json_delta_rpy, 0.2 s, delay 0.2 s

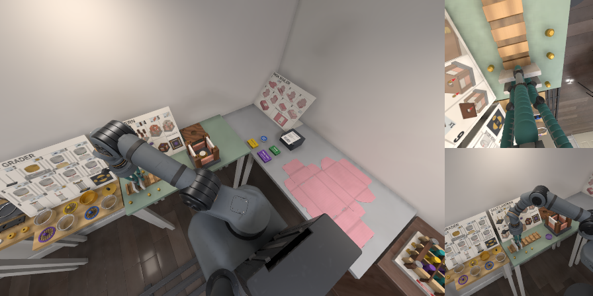R 548 352 48, 1 1 -100, -87 -49 -1, 20. Base. Camera 3 131 839, 50 -31 -81, -52 -85 0

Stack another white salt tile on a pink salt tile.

{"arm": {"position": {"x": -2.6, "y": -11.5, "z": 24.9}, "rotation": {"roll": -0.1, "pitch": 0.0, "yaw": 2.8}, "grip": 0.08}}
